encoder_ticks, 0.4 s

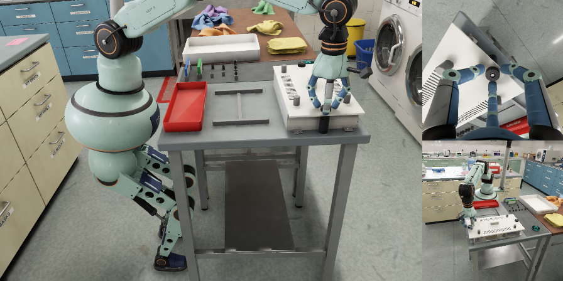R joints 28 47 50 5 73 138, 565 -304 77, 0 0 -100, -97 -23 0, 33, tips 0 -24 146, 21 13 147, -21 12 146. Torso joints 202. Base. Camera 276 -1119 513, -3 84 -54, 100 -1 -7
2367,2588,2621,2109,2880,3615,33,0,-24,146,21,13,147,-21,12,146,202,0,0,2048

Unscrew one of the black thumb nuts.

2368,2587,2624,2110,2877,3936,8,0,-15,147,13,8,147,-14,8,147,202,0,0,2048
